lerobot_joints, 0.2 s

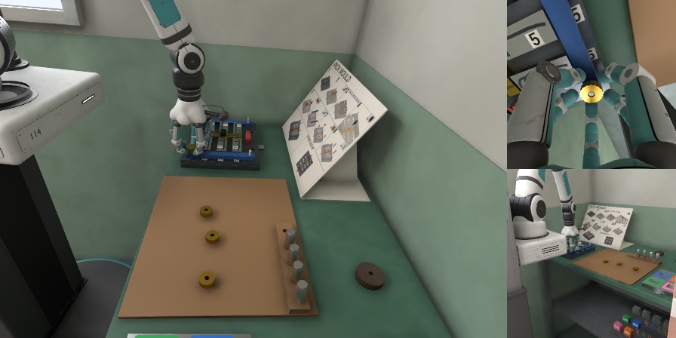R joints -33 25 130 0 25 -170, 391 214 57, 0 0 -100, -92 -39 0, 36, tips 0 -26 146, 25 -8 147, 15 21 147, -15 21 147, -25 -8 147. Torso joints 707. Base. Camera 601 -517 502, -3 83 -56, 99 9 8
{"j1.pos": -32.8, "j2.pos": 24.8, "j3.pos": 129.9, "j4.pos": 0.1, "j5.pos": 25.0, "j6.pos": -170.2, "grip.pos": 23, "thumb_x.pos": 0.0, "thumb_y.pos": -26.1, "thumb_z.pos": 146.3, "index_x.pos": 24.8, "index_y.pos": -8.0, "index_z.pos": 146.7, "middle_x.pos": 15.0, "middle_y.pos": 20.8, "middle_z.pos": 146.6, "ring_x.pos": -15.4, "ring_y.pos": 21.0, "ring_z.pos": 146.6, "little_x.pos": -25.4, "little_y.pos": -8.3, "little_z.pos": 146.7, "t1.pos": 707.4, "forward.pos": 0.0, "left.pos": 0.0, "turn_left.pos": 0.0}

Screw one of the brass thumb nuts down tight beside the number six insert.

{"j1.pos": -32.9, "j2.pos": 24.8, "j3.pos": 129.8, "j4.pos": 0.0, "j5.pos": 25.1, "j6.pos": -169.5, "grip.pos": 22, "thumb_x.pos": 0.0, "thumb_y.pos": -25.0, "thumb_z.pos": 146.3, "index_x.pos": 22.7, "index_y.pos": -7.0, "index_z.pos": 146.7, "middle_x.pos": 14.0, "middle_y.pos": 19.8, "middle_z.pos": 146.6, "ring_x.pos": -14.4, "ring_y.pos": 20.0, "ring_z.pos": 146.6, "little_x.pos": -23.4, "little_y.pos": -7.3, "little_z.pos": 146.7, "t1.pos": 707.4, "forward.pos": -0.2, "left.pos": 0.0, "turn_left.pos": 0.0}
